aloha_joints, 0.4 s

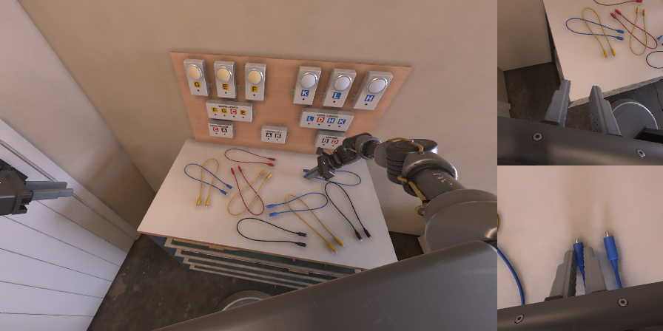R joints 62 41 -102 38 -37 40 30, 593 -424 17, 20 54 -82, 94 -34 0, 11. L joints 39 77 -25 118 -67 7 79, 488 391 337, 44 -50 -74, -75 -67 0, 25. Torso joints 875. Base. Head -13 50. Camera 125 -17 746, 63 -14 -77, -22 -98 0
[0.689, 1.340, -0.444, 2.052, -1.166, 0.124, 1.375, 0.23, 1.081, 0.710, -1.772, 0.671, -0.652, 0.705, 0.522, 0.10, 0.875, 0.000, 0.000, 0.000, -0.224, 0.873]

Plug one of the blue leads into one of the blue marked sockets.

[0.687, 1.343, -0.443, 2.057, -1.163, 0.124, 1.378, 0.23, 1.117, 0.827, -1.691, 0.896, -0.695, 0.558, 0.595, 0.00, 0.875, 0.000, 0.000, 0.000, -0.223, 0.873]
